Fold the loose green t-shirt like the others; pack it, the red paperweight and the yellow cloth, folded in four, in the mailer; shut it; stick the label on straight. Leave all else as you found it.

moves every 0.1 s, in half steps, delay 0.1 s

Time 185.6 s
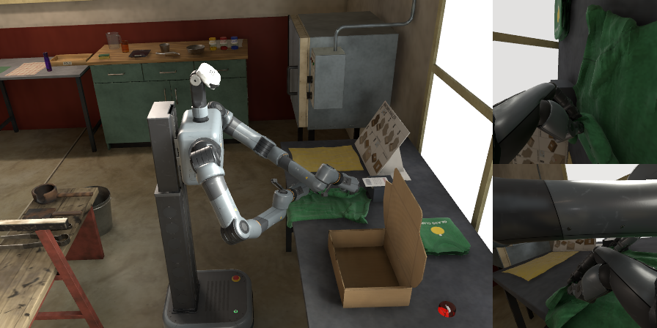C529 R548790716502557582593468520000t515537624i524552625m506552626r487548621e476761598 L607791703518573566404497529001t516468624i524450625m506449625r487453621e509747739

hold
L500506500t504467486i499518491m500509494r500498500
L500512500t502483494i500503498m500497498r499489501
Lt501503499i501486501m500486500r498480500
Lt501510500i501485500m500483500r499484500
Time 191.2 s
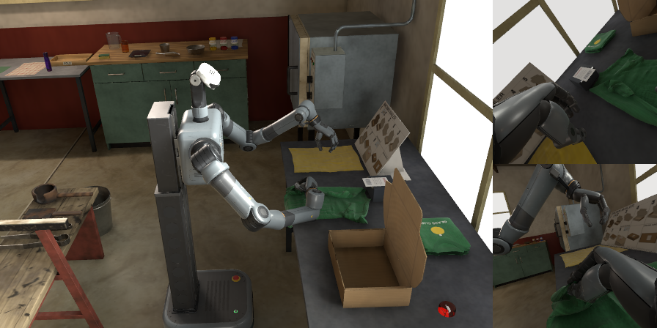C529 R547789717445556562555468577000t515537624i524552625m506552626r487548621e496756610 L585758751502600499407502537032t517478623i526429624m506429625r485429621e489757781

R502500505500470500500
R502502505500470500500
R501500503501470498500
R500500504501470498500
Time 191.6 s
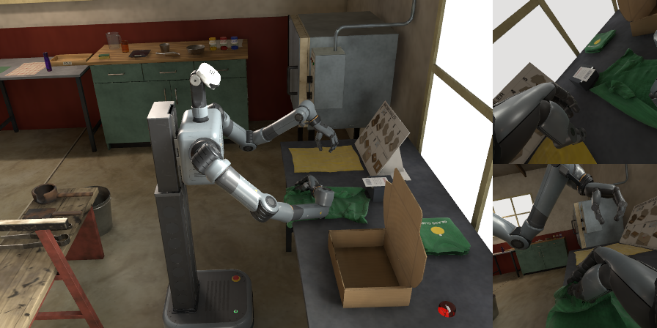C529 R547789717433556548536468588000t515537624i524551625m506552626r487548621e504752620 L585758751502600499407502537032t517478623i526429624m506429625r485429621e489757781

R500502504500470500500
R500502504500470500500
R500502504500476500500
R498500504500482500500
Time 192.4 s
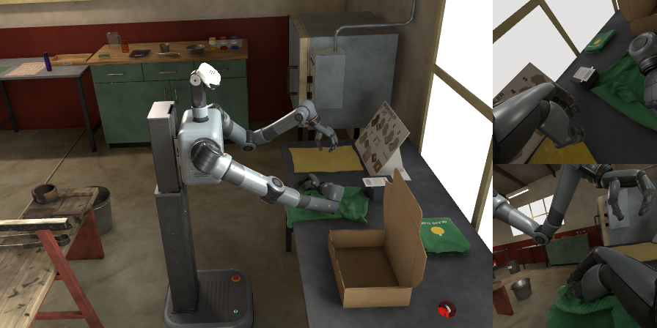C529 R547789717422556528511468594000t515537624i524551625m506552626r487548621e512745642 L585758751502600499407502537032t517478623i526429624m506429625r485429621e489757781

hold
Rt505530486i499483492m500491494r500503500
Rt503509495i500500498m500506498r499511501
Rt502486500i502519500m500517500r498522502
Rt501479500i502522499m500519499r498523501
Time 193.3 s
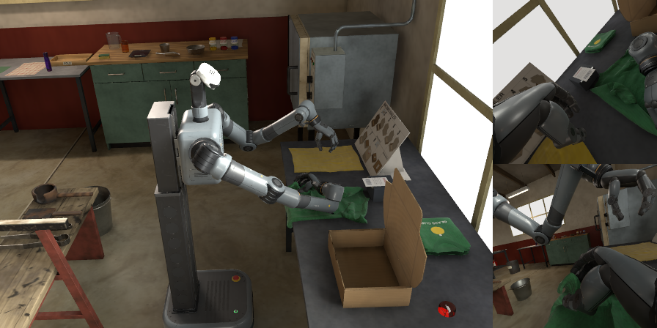C529 R547789717422556528511468594043t517517623i526576624m506575624r485574621e512745641 L585758751502600499407502537032t517478623i526429624m506429625r485429621e489757781

hold
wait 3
Re498504505
Re493508510
R500500500e492510512
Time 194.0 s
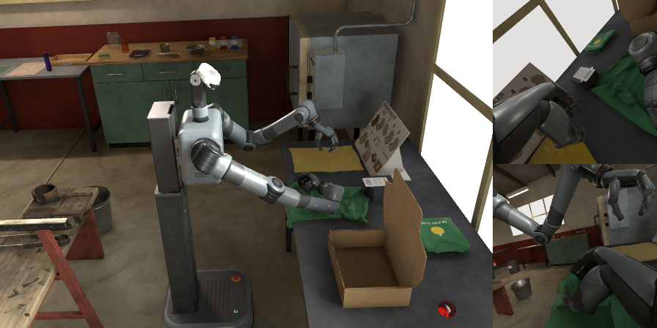C529 R547789717422556528511468594042t517517623i526576624m506576624r485576621e512746642 L585758751502600499407502537032t517478623i526429624m506429625r485429621e489757781

R501500498499500497500e493512510
Re493512510
hold
R501498498e497506512
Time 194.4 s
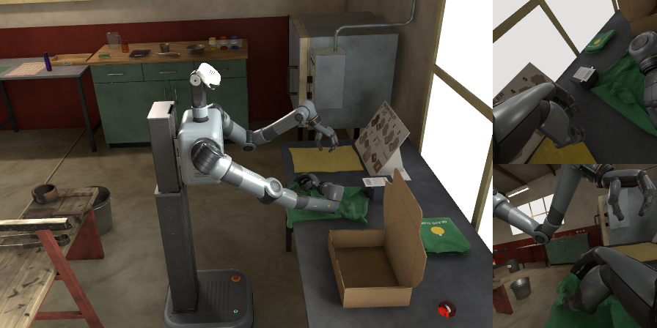C529 R547789717423557528510468594042t517517623i526576624m506576624r485576621e510748644 L585758751502600499407502537032t517478623i526429624m506429625r485429621e489757781

R503484497
R504466495
R506444487
R508432477498500499500
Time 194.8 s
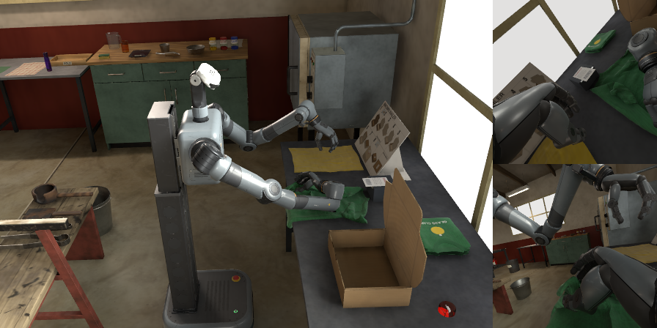C529 R547786717423557528510468594042t517517623i526576624m506576624r485576621e509749643 L585758752502600499407502537032t517478623i526429624m506429625r485429621e489757781

R510446474493508497500
R507466475484520491500
R504478471482526487500
R503478469482526487500
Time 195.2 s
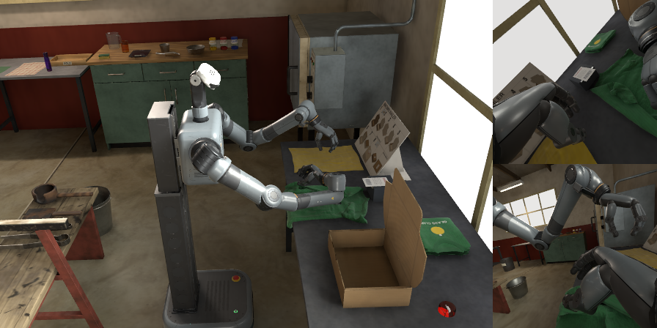C529 R549775712427561530516473595042t517517623i526576624m506576624r485576621e508750631 L585758752502600499407502537032t517478623i526429624m506429625r485429621e489757781

R504478467482526487500
R504480467482524487500
R505480465482524487500e478496442
R505480465482526487500
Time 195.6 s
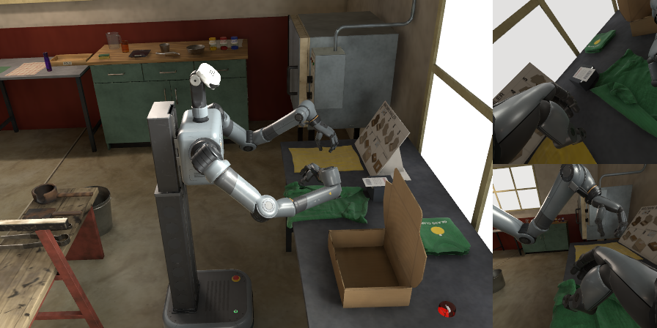C529 R551771705440573533532484593042t517517623i526576624m506576624r485576621e503751616 L585758751502600499407502537032t517478623i526429624m506429625r485429621e489757781

R505480465482526487500
R505480465482524487500
R505480465480524487500
R507482466480524487500
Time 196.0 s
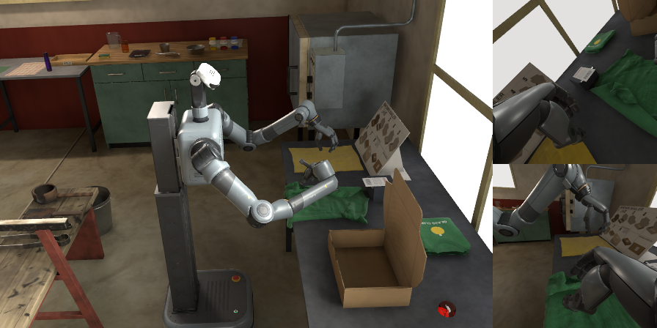C529 R553767698454582533549492587042t517517623i526576624m506576624r485576621e499748604 L585758751502600499407502537032t517478623i526429624m506429625r485429621e489757781

R504486471485520489500e487484466
R502488481489514491500e486504487
R498486495490506487500e480564546
R505490485491512491500e458618608
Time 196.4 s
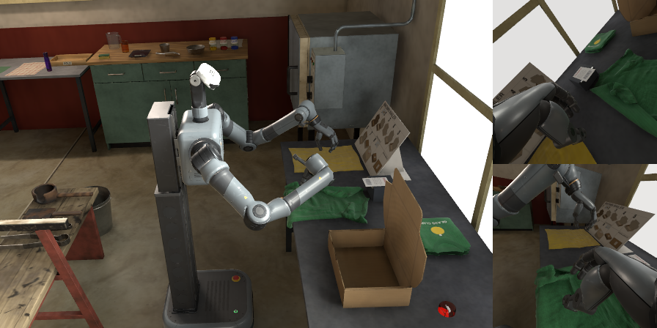C529 R554764691467590529561497579042t517517623i526576624m506576624r485576621e497745597 L585758751502600499407502537032t517478623i526429624m506429625r485429621e489758781

R512496459486524496500e452608612
R513492447483530495500e464566587
R513486447480528491500e477538562
R512486448480528491500e485524548
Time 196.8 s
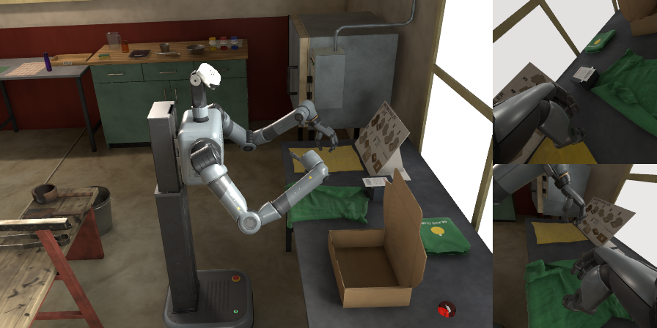C529 R557762685476594525571499570042t517517623i526576624m506576624r485576621e488765616 L585758752502600499407502537032t517478623i526429624m506429625r485429621e489758781

R513486451480528491500e490516537
R513484451480528491500e492510532
R513484451480528491500e495506526
R513486451482528492500e497506521
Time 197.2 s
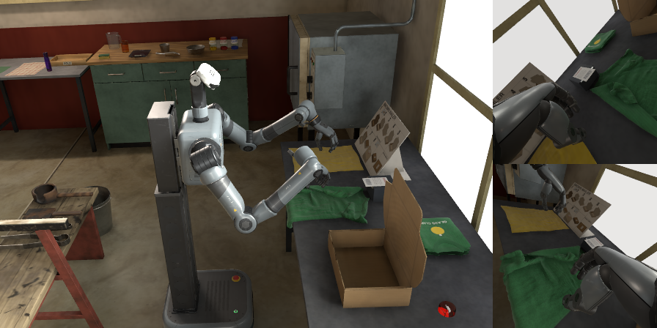C529 R560758674487598516585502553042t517517623i526576624m506576624r485576621e485769625 L585758751502600499407502537032t517478623i526429624m506429625r485429621e489757781

R513486451482528492500e500504515
R514486454482526492500e501502512
R513488462484520491500e501500507 L500498500
R509492471488514492500
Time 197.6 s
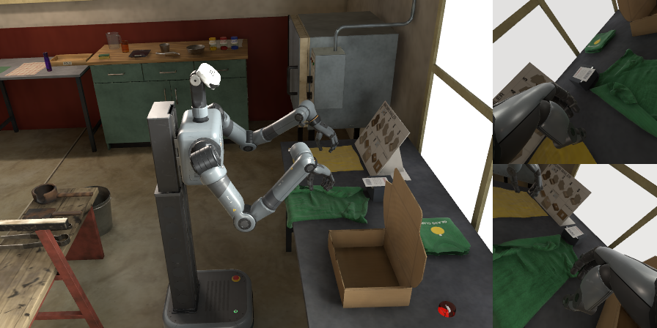C529 R564755663496600505594502534042t517517623i526576624m506576624r485576621e485770629 L585758751502600499407502537032t517478623i526429624m506429625r485429621e489757781

R504494482493508497500
hold
hold
hold
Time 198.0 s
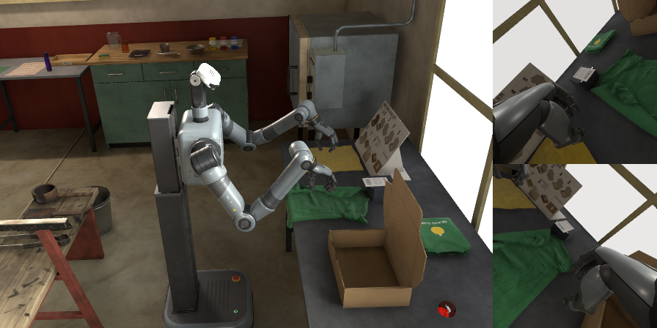C529 R565754658499600500596501527042t517517623i526576624m506576624r485576621e485769628 L585758751502600499407502537032t517478623i526429624m506429625r485429621e489757781

hold
L488504497500508500500t500502500i500497500m500497500r500497500
L474510490500516500500t500508500i501492500m500492500r499492500
L458516486502524501500t500512500i501488500m500488500r499488500
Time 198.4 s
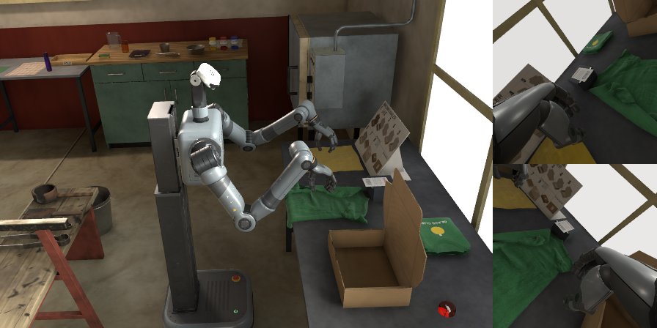C529 R565754658499600500596501527042t517517623i526576624m506576624r485576621e485769628 L583758751502600499409502541035t517479623i526428624m506427625r485427621e489758781

L449518482501530503500
L445520480501534503500
L445520480501534503500
L445520480501534503500t500501500
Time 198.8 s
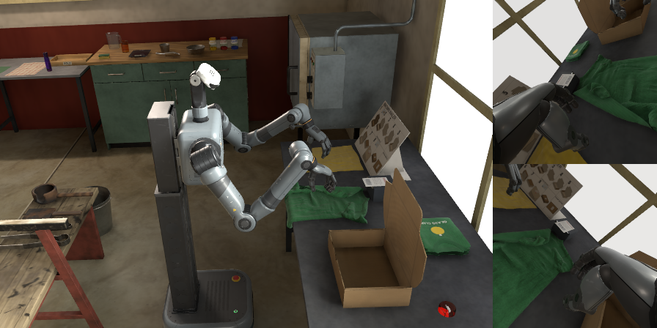C529 R565754658499600500596501527042t517517623i526576624m506576624r485576621e485769628 L572762747501600500420501560056t517489623i527417624m506417625r484417621e482761783

L445520480499534502500
L447522481499534502500
L449524482501534503500
L450526480500534500500
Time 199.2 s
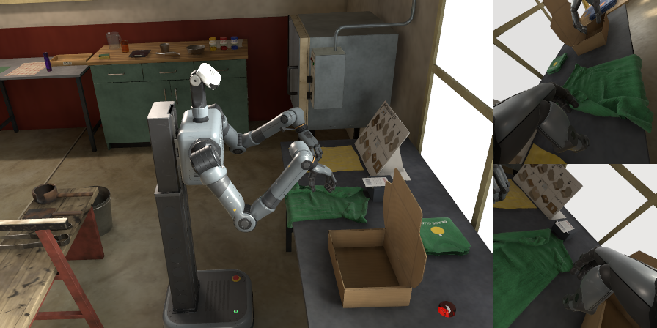C529 R565754658499600500596501527042t517517623i526576624m506576624r485576621e485769628 L561767743500600500438500578057t517490623i527417624m506417625r484417621e476763785

L449530477498534499500
L451532478496534500500
L454532482496534500500
L457532483496534498500
